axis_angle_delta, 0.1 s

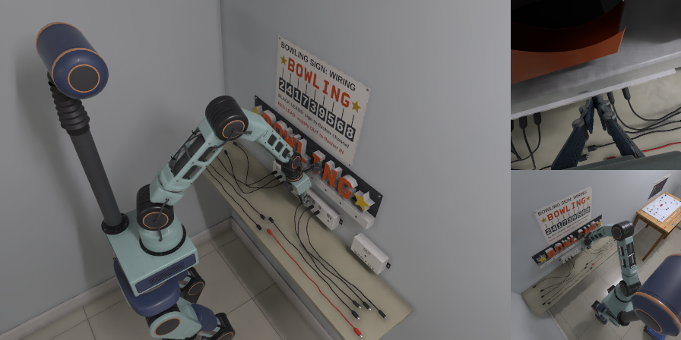R 579 -61 104, 35 -1 -94, -1 -100 0, 11. Base. Camera -144 -784 1205, 41 60 -68, 83 -56 1

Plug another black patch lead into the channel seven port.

position: 0.7 0.0 0.0; rotation: 0.11 -0.99 0.04 0.9; gripper: 0.0
base: 0.0 0.0 0.0
